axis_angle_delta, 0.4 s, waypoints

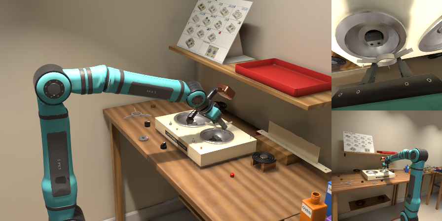R 696 -262 117, 64 -14 -76, 22 98 1, 53. Base. Camera -606 -1194 826, 67 64 -38, 69 -72 -1

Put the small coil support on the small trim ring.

position: -3.3 -0.9 -1.2; rotation: -0.06 0.14 -0.99 6.6; gripper: 4.3
base: 0.0 0.0 0.0
